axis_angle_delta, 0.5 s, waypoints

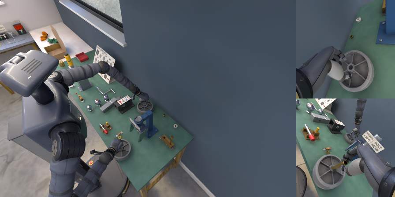R 246 -106 150, 17 17 -97, 68 69 24, 8, tips 15 35 124, 24 59 125, 6 58 125, -10 42 56, -22 42 51. L 634 182 85, 0 0 -100, -82 58 0, 28, tips 15 -17 125, 15 -76 126, 6 -44 74, -10 -40 66, -22 -39 59. Base. Camera 235 -603 1178, 32 57 -76, 86 -50 -2

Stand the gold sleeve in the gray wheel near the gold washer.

right position: 1.4 1.4 -0.3; rotation: -0.71 0.71 -0.02 9.9; gripper: 0.0; thumb: 0.1 1.9 -0.7; index: -0.2 -1.1 -0.4; middle: 0.0 -0.9 -0.4; ring: 0.0 -0.1 0.1; little: 0.1 -0.2 0.1
left position: 0.0 0.0 0.0; gripper: 2.8; thumb: 0.0 0.0 0.0; index: 0.0 -0.1 0.0; middle: 0.0 0.0 0.0; ring: 0.0 0.0 0.0; little: 0.0 0.0 0.0
